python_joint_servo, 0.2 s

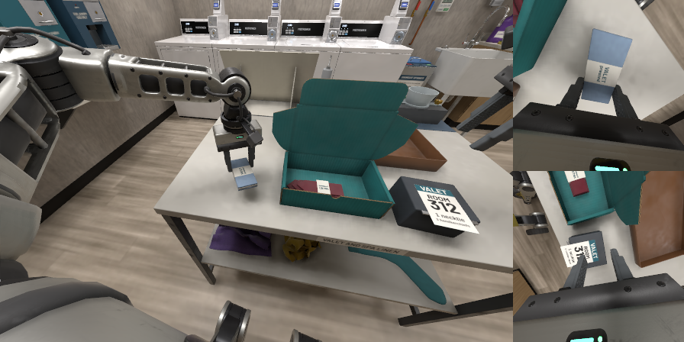R joints 105 50 -83 82 -79 98 -61, 510 -270 226, 13 16 -98, 98 9 15, 44. L joints 105 43 -109 102 -81 80 -88, 450 187 72, 0 0 -100, -59 81 0, 52. Torso joints 319. Base. Camera 118 26 396, 69 23 -69, 32 -95 0
right.servo_j([1.839, 0.876, -1.446, 1.434, -1.377, 1.718, -1.066])
right.gripper.move(0.044)
left.servo_j([1.839, 0.749, -1.896, 1.773, -1.407, 1.396, -1.532])
left.gripper.move(0.052)
torso.move(0.319)
base.move(0.000, 0.000, 0.000)

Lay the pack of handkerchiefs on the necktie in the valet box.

right.servo_j([1.839, 0.876, -1.446, 1.431, -1.377, 1.719, -1.068])
left.servo_j([1.915, 0.680, -1.887, 1.733, -1.324, 1.439, -1.271])
left.gripper.move(0.046)
